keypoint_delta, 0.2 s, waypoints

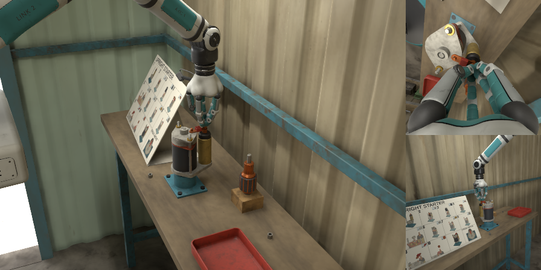R 7 542 1167, 1 100 0, 100 -1 -7, 0, tips 0 -6 147, 11 -1 148, 1 6 149, -8 4 147, -12 -6 149. Camera 757, 0 45 89, 100 0 0

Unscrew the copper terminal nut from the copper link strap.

R500508500493500487503500510t500514492i479505486m489481487r515486487l521509486
